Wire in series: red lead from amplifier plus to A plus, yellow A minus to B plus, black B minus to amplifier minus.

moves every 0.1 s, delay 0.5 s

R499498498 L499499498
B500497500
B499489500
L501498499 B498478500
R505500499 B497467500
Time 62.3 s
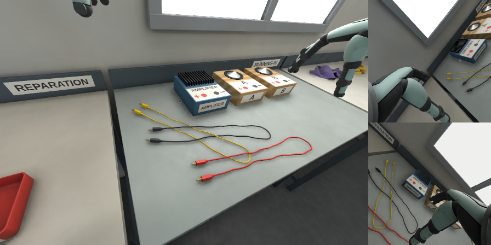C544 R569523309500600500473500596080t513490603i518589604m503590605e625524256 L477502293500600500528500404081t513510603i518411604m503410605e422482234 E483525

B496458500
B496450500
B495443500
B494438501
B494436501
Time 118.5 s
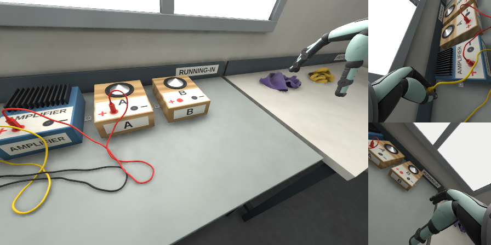C544 R569523309500600500473500596080t513490603i518589604m503590605e626524256 L370539299474596508471500404000t512468604i514456605m506462552e375523204 E483525

L483549492507507514500i501506498
L486547492506506512500
L487543493505505510500t501491497i501508497
L489536495504503506500t501494498i500506498
L492527496502502503500t501495499i500504499
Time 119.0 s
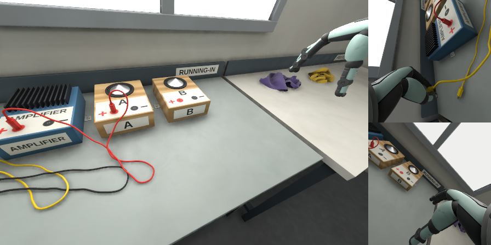C544 R569523309500600500473500596080t513490603i518589604m503590605e626524256 L351560293450584522460500408000t512467604i514456604m506462553e374525190 E483525

L496514497t500499500i500501500
Lt501500500i501500500
Lt501501500i501499500
Lt501502500i501498500
Lt500503500i500497500
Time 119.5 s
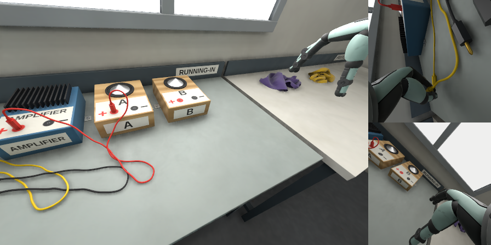C544 R569523309500600500473500596080t513490603i518589604m503590605e626524256 L343583290439572534452500413000t511467604i514456605m506462553e374528188 E483525

Lt500506500i500493500m500500501
Lt500511500i499485500m500502503
Lt501511500i499480500m500501503
Li499480500m500501506
Li499484500m500500505
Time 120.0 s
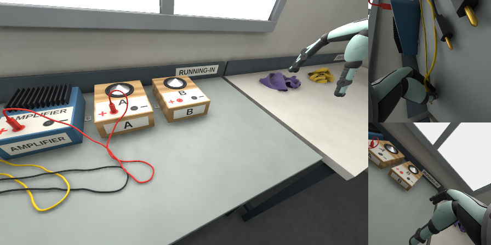C544 R569523309500600500473500596080t513490603i518589604m503590605e626524256 L342585290438571535451500413000t512470605i514455605m506462553e374528188 E483525

Lt501503500i499490500m500500505
L501496500
L501485499t501495500i500503501
L502472499t501489498i501513500m500500498
L504469498t502483496i502520498m500500497
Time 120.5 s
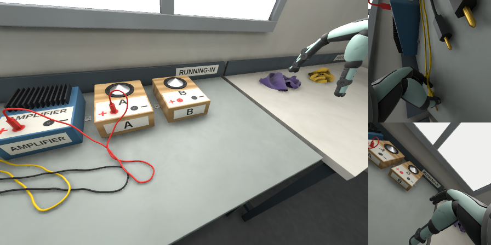C544 R569523309500600500473500596080t513490603i518589604m503590605e626524256 L342585290438571534451500413018t512481604i513436604m506464558e374528188 E483525

L504473497t500504500i500502500m500500501
L502484498t500507501i500498501
Lt499512502i499495502
hold
L501499499
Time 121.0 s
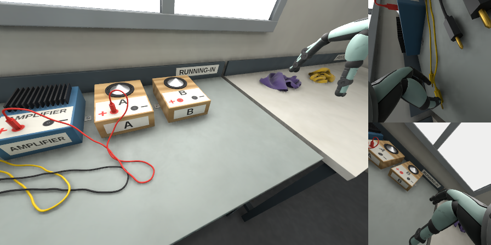C544 R569523309500600500473500596080t513490603i518589604m503590605e626524256 L343578289439571534451500413013t513476604i513437605m506464561e375526186 E483525

hold
L501497499501499500500
L501493500500495500500
L501488500500490500500
L500484501500485500500
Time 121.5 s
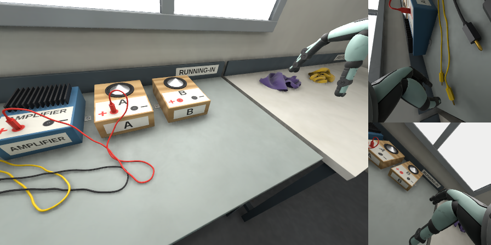C544 R569523309500600500473500596080t513490603i518589604m503590605e626524256 L343573289439571534451500413018t513482604i513439606m506464562e375525185 E483525

L499481502500483500500
L499480502500482500500
L499482503501482500500
L497489504501482501500
L495497505500482501500e497505523
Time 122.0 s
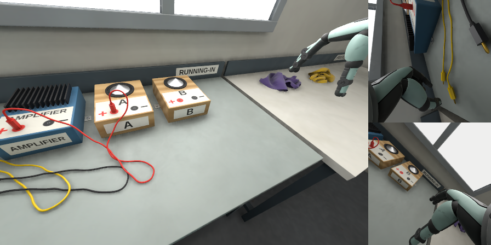C544 R569523309500600500473500596080t513490603i518589604m503590605e626524256 L344570289435571528461500408018t513482604i513439606m506464562e375525186 E483525

L496506505500483500500
L498512504501485500500
L499519502500491500500
L499520500
L500513499
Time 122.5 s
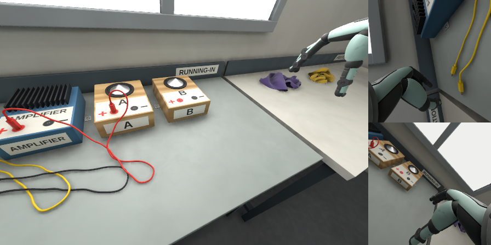C544 R569523309500600500473500596080t513490603i518589604m503590605e626524256 L342563291430571505493500400018t513482604i513439606m506464562e374527193 E483525

L501505499
hold
hold
hold
hold
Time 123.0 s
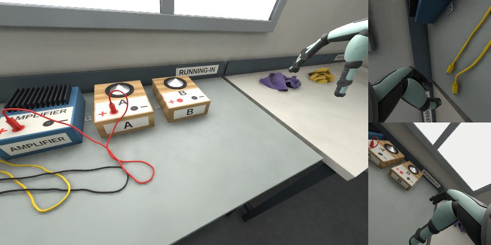C544 R569523309500600500473500596080t513490603i518589604m503590605e626524256 L340572292430571492511500401018t513482604i513439606m506464562e373529199 E483525

hold
hold
L501498500
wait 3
L499505499496499500500t500498500i500503499
L498512499492499500500t501494499i501507498m500500498
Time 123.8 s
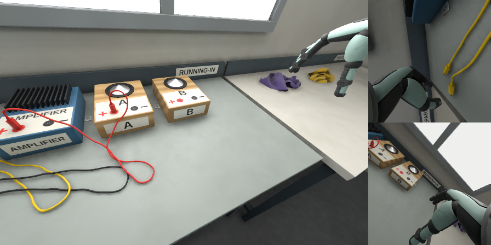C544 R569523309500600500473500596080t513490603i518589604m503590605e626524256 L341572292430571493511500401018t513482604i513439606m506464562e373530199 E483525

L498516500490499499500t500499500i500502500m499500500
L499517500490498499500t500496499i500504499m500500499
L500514500492498499500t500502501i500497501m500500501
L500511500495499499500
L500508499t500502501i500497501
L500505499
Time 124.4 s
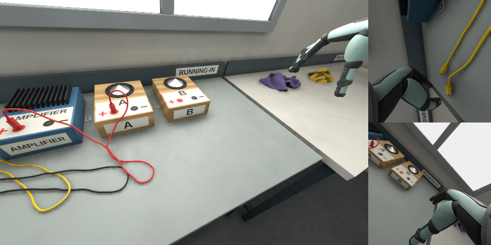C544 R569523309500600500473500596080t513490603i518589604m503590605e626524256 L340576292430570486512492401013t513480604i513443604m506464561e373532203 E483525

L501503499
L501503499
hold
hold
hold
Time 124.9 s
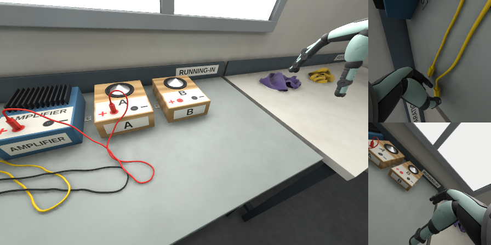C544 R569523309500600500473500596080t513490603i518589604m503590605e626524256 L340584292432569477514482403016t513481605i513441605m505464562e373534207 E483525

Lt500494500i500505500
hold
Lt500494500i501506500
Lt500494500i501506500
Lt500495500i501506500
Lt500495500i501506500
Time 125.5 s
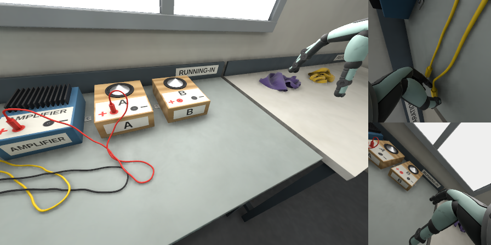C544 R569523309500600500473500596080t513490603i518589604m503590605e626524256 L340585292432569478514482403016t513481605i512441605m505464562e372534207 E483525

Lt500495500i501507500
Lt500496498i501505498
Lt500492497i501509497m500500498
Lm500500497
L500498499t501490497i502509497
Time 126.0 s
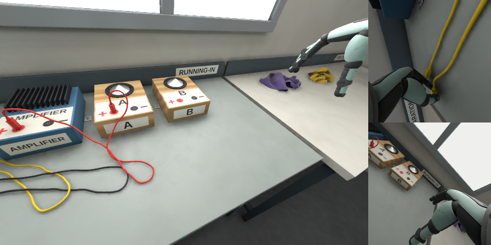C544 R569523309500600500473500596080t513490603i518589604m503590605e626524256 L340585292432570478514482403004t513472605i513447606m506464562e373534207 E483525

L500496499m500500497
L500492499500500499500t500492498i501508498m500500497
L500485499500500498500t500494499i500505499
L500477499502499493500m500500498
L499470498504498487500i501506498
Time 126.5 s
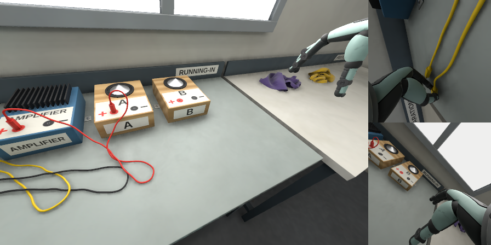C544 R569523309500600500473500596080t513490603i518589604m503590605e626524256 L340585292432570478514482403002t513471604i513449606m506463560e373534207 E483525

L498466498504497484500t501494498
L498468499504497483500
L499476499504498487500
L500488499502499494500
hold
